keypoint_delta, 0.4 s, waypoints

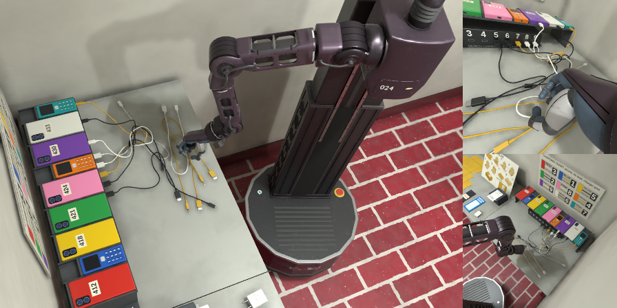R 36 1391 843, -16 91 -39, -93 0 37, 7, tips 14 25 91, 15 54 92, 5 36 62, -9 34 55, -18 33 50. Base. Camera 1450, 11 84 53, 99 -12 0

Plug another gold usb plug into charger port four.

R489561482500500502508500497t500500500i500500500m499500500r500500500l500500500 B500500500
